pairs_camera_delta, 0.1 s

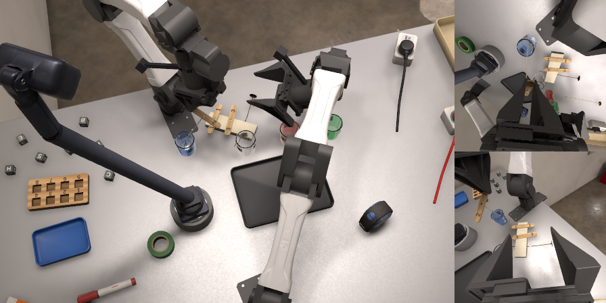R 66 -152 1334, -81 5 59, 23 -89 39, 75. L -84 -105 1293, 19 64 74, 50 -71 49, 14. Camera 1280, -6 -43 -90

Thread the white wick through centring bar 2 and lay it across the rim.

L: position x=+0 y=+1 z=+0 grip=-3
